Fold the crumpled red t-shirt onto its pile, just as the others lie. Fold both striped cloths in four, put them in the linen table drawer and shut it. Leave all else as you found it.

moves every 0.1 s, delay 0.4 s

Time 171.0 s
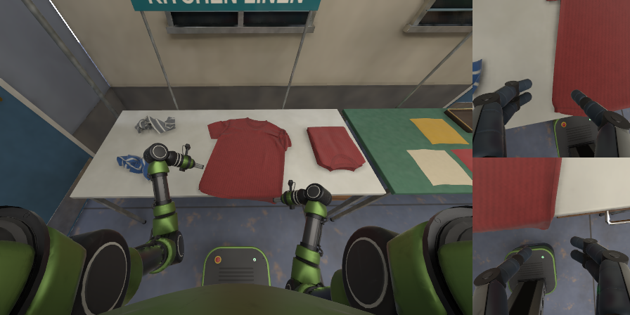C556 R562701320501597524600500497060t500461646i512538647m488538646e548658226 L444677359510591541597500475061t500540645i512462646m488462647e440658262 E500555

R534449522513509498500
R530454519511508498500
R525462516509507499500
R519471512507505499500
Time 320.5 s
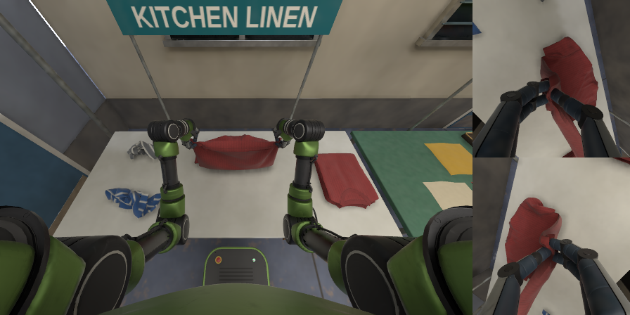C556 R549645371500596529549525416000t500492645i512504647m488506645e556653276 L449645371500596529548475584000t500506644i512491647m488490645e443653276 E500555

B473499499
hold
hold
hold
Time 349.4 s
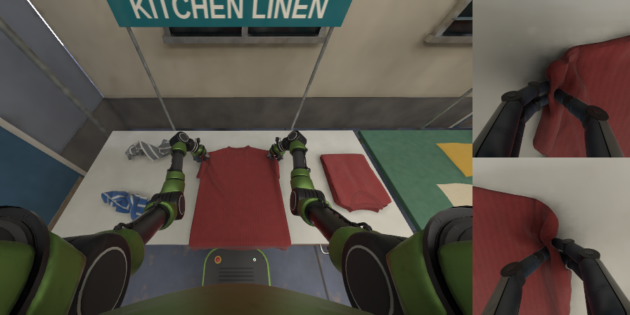C556 R558708392500598517600500501000t500494645i512508648m488512646e563642296 L446708390500598517600500501001t500511644i512492647m488494647e438644294 E500555

R500498522509500500500 L500498522509500500500
R500499522509500500500 L500499522509500500500
R500499521508500500500 L500499522509500500500
R500499520508500500500 L500499519508500500500
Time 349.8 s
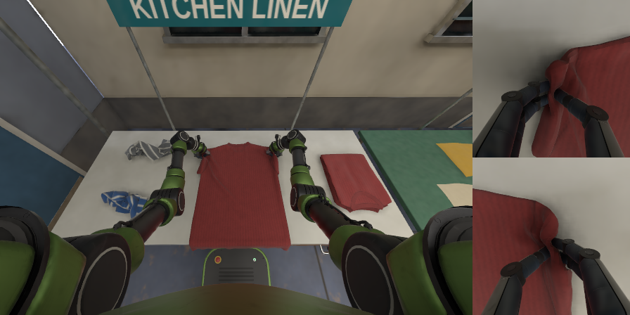C556 R558708399500596526600500501000t500494645i512508648m488512646e563640299 L446708397500597526600500501001t500511644i512492647m488494647e438642296 E500555

R500499517507500500500 L500498517507500500500
R500498513506500500500 L500499513505500500500
R499498509 L500499509504500500500
L500499505
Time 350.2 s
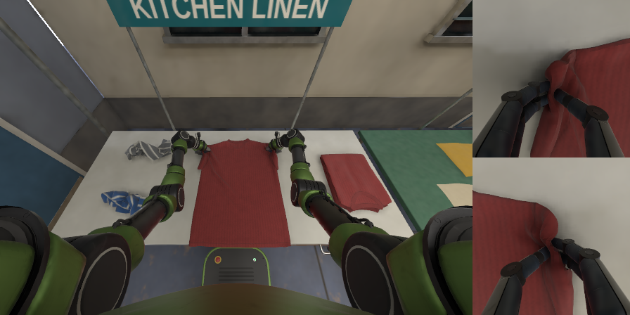C556 R558708406500594535600500501000t500495645i512508648m488512646e563637303 L446708405500594535600500501000t500511644i512492647m488494647e437640299 E500555

hold
R500499500
hold
hold
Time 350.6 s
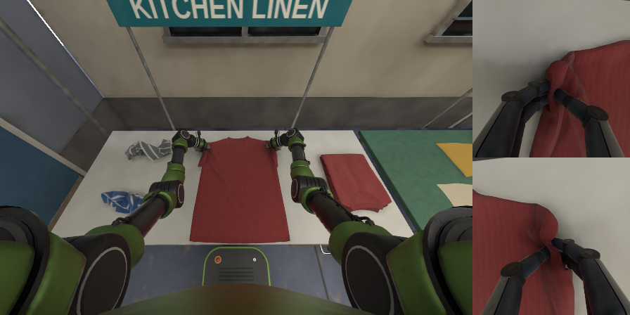C556 R558708411500592540600500501000t500495645i512508648m488512646e564635305 L446708409500592540600500501000t500511644i512492647m488494647e437638302 E500555

hold
hold
hold
R500498498
Rm500476488
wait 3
R500500499t500531479
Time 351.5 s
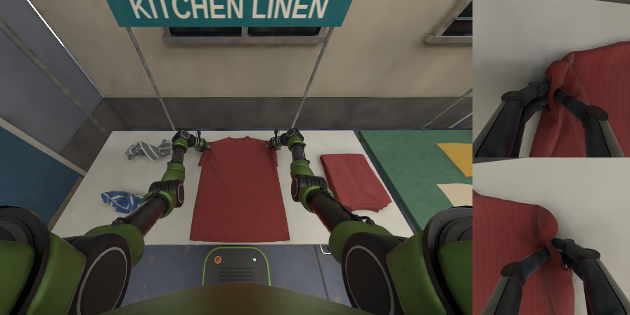C556 R558708411500591540600500501000t500495645i512508648m488512646e564634306 L446708410500591541600500501000t500511644i512492647m488494647e437638302 E500555

Rt500520487i500481489m500484493
R500502499t500497497i500502496m500501498
R500503498t500481501i500516499m500512501
R500504498t500478501i500519499m500515501
R501503498t500480502i500517501m500513502
Rt500492500i500507500m500506500
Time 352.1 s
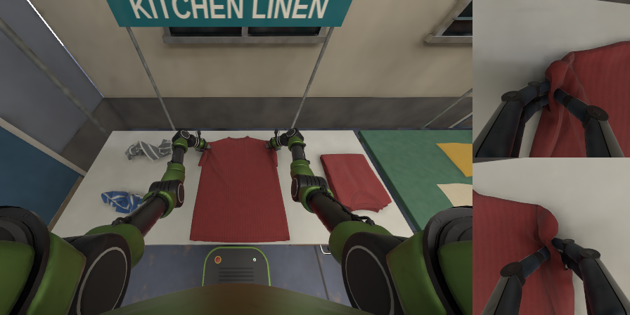C556 R558708411500591540600500501000t500494645i512508648m488512646e564634306 L446708410500591541600500501000t500511644i512492647m488494647e437638302 E500555

R502500499t500499500
R503499499i500499500
R503499499
R503499498
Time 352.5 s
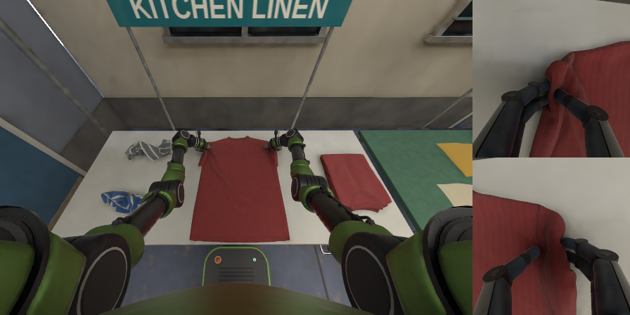C556 R558709411500591540600500501037t500472646i512526646m488526647e564634306 L446708410500591541600500501000t500511644i512492647m488494647e437638302 E500555

R503499498m500499500
R503498498
R503498499
R503498499
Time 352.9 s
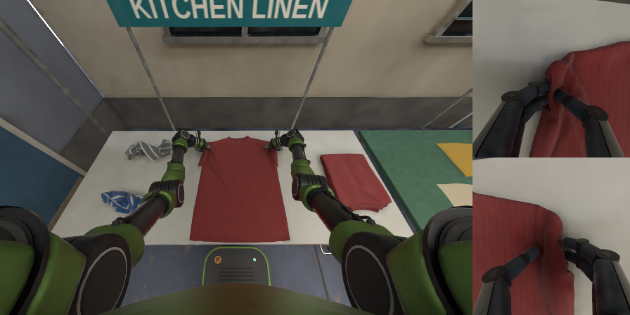C556 R559710411500591540600500501037t500473645i512526646m488527646e564634306 L446708410500591541600500501000t500511644i512492647m488494647e437638302 E500555

R503497498
R503493497
R504489496
R505482494
